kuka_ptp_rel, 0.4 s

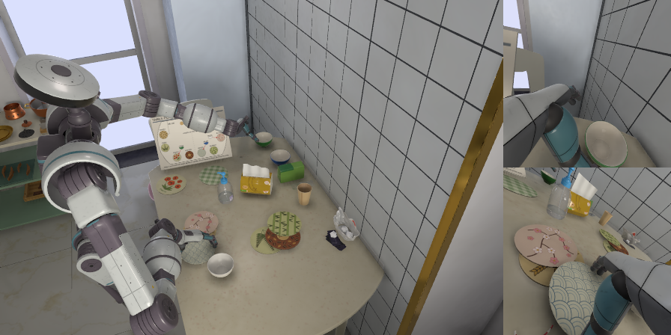R joints 29 53 -82 132 -12 -76 82, 329 -114 12, 2 -1 -100, 99 11 2, 119, tips 21 -25 145, 29 144 144, 5 146 146. L joints 66 49 -80 70 14 -62 155, 854 542 107, 67 0 -74, 0 -100 0, 119, tips 22 37 137, 30 -152 138, 6 -153 139. Torso joints 555. Base. Camera 229 -1295 1441, 24 73 -64, 94 -35 -4

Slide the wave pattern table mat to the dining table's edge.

R: PTP_REL {A1 7.05, A2 7.74, A3 -0.23, A4 4.59, A5 9.73, A6 9.79, A7 -8.92}
R: SET_thumb({thumb_x 0.9, thumb_y -11.0, thumb_z -5.4})
R: SET_index({index_x -0.3, index_y 10.8, index_z -7.9})
R: SET_middle({middle_x -0.3, middle_y 10.8, middle_z -8.1})
L: PTP_REL {A1 0.05, A2 0.06, A3 0.02, A4 0.14, A5 -0.02, A6 -0.08, A7 0.01}
